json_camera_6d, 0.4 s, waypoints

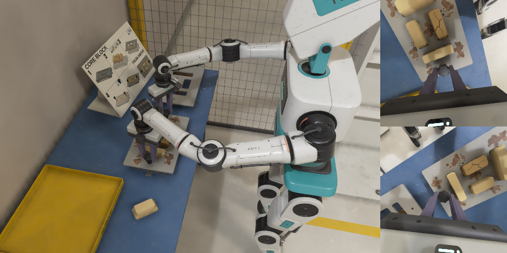R -111 -66 1482, 0 69 73, -76 48 -45, 37. L -165 119 1308, 0 69 73, 90 31 -29, 37. Base. Camera 1942, 0 -69 -73
{"right": {"position": [-0.111, -0.066, 1.482], "rotation": [0.655, 0.547, -0.520, -0.755, 0.476, -0.451], "gripper": 0.037}, "left": {"position": [-0.165, 0.119, 1.308], "rotation": [0.430, -0.656, 0.621, 0.903, 0.314, -0.294], "gripper": 0.037}, "base": [0.000, 0.000, 0.000]}

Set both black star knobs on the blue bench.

{"right": {"position": [-0.112, -0.065, 1.482], "rotation": [1.000, -0.012, 0.010, 0.016, 0.728, -0.686], "gripper": 0.028}, "left": {"position": [-0.165, 0.120, 1.309], "rotation": [-0.424, -0.659, 0.621, 0.906, -0.307, 0.293], "gripper": 0.000}, "base": [0.000, 0.000, 0.000]}
